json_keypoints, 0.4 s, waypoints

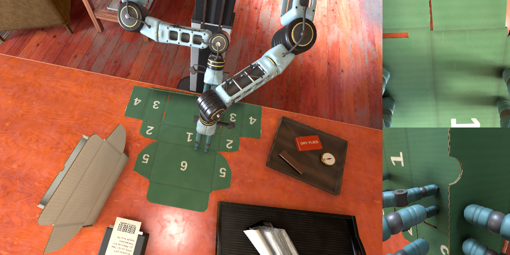R 415 71 51, 55 3 -83, -83 -4 -55, 31, tips 19 -24 109, 19 23 108, -19 23 109, -19 -24 109. L 534 80 14, 0 0 -100, 100 0 0, 112, tips 19 66 131, 19 -67 131, -19 -67 131, -19 67 131. Base. Camera 826 76 744, -38 -7 -92, -22 98 2
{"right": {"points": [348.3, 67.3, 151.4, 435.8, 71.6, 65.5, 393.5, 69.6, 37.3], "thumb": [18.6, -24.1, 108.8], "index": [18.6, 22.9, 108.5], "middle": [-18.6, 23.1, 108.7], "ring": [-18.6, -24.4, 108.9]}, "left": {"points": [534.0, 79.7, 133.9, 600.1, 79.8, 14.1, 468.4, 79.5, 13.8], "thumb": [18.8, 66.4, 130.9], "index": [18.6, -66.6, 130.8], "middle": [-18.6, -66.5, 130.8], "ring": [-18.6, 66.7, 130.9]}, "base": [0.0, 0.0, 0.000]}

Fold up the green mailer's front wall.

{"right": {"points": [310.5, 61.4, 193.2, 379.6, 61.4, 91.6, 330.7, 62.9, 72.0], "thumb": [18.6, -24.3, 108.9], "index": [18.6, 24.8, 110.2], "middle": [-18.6, 24.1, 109.5], "ring": [-18.6, -24.7, 108.7]}, "left": {"points": [533.0, 80.3, 120.1, 594.3, 80.6, 0.2, 472.2, 80.6, 0.0], "thumb": [18.2, 63.0, 132.6], "index": [18.6, -57.3, 134.8], "middle": [-18.6, -59.5, 133.8], "ring": [-18.6, 58.8, 133.7]}}
